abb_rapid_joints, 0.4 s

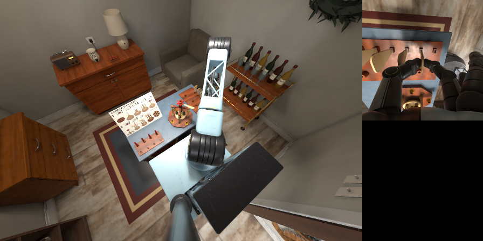R joints 45 71 -6 81 6 32 126, 527 -565 126, -7 0 -100, -100 -3 7, 0, tips 0 -13 175, 30 114 165, 0 8 177, -30 112 167. Torso joints 757. Camera -6 165 1151, 40 -28 -87, -57 -82 0
MoveAbsJ [45.0,70.6,-6.5,80.7,5.9,31.9,126.0], vmax, fine, tool0;
g_MoveTo 0.0;
Set_thumb [0.0,-12.6,174.6];
Set_index [30.3,114.0,165.5];
Set_middle [0.0,7.7,177.1];
Set_ring [-30.3,112.4,167.0];
Set_torso [756.9];

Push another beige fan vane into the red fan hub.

MoveAbsJ [49.3,67.2,-1.8,81.7,6.6,37.1,119.6], vmax, fine, tool0;
Set_thumb [0.0,11.0,161.6];
Set_index [30.3,101.6,173.7];
Set_middle [0.0,-28.6,152.9];
Set_ring [-30.3,102.5,173.3];
